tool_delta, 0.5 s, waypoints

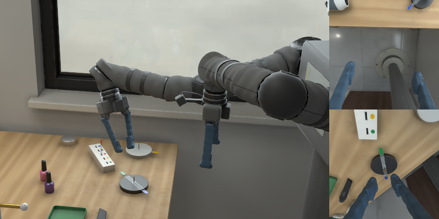R -103 889 1553, 29 87 -40, 80 1 60, 30. L 154 769 1329, 0 100 0, 24 0 97, 124. Camera 1012, 1 43 90, 100 -3 0

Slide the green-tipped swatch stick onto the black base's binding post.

R498500494499500500500 L500500500
